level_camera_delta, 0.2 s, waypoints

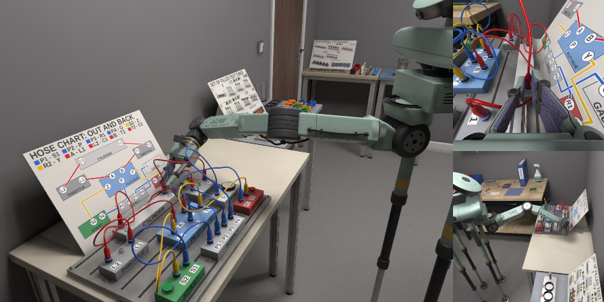R -205 499 905, -42 45 -79, -88 0 47, 11. Base. Camera 579, -1 40 92, 100 3 0

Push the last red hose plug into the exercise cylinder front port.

R500501500498500501489 B500500500
